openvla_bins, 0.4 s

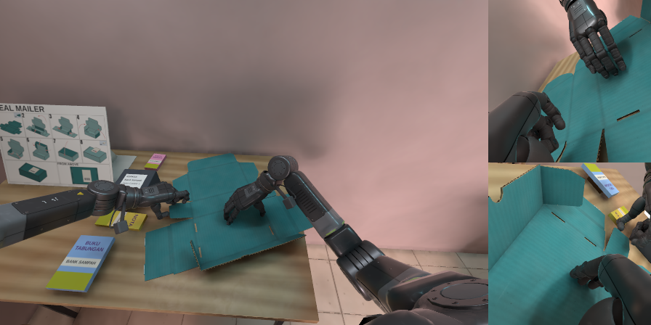R 6 181 684, -4 73 68, -97 14 -21, 96, tips 15 -10 123, 21 106 124, 4 105 126, -13 107 122, -28 104 102. L -220 153 682, 27 58 77, -81 57 -14, 33, tips 16 -13 108, 16 -79 107, 6 -44 75, -10 -40 66, -21 -39 60. Base. Camera 612, 1 -73 -68

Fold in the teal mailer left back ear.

128 128 127 128 128 128 255 128 128 128 128 128 128 128 129 128 128 128 128 128 128 128 129 126 127 128 128 126 70 128 128 128 128 128 128 128 128 128 128 128 128 128 128 128 128 128 128
